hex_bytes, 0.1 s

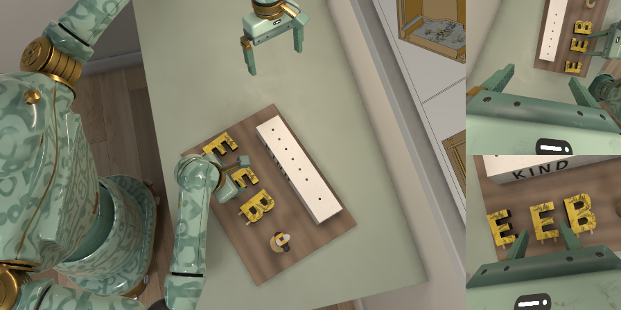R -24 1025 296, 34 91 22, 55 0 -83, 61. L 76 822 519, 14 94 -31, -87 -4 -50, 110. Base. Camera 1090, -2 94 33, 100 2 0

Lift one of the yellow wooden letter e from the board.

7FF80081780080080071E800800800800800800000800800800
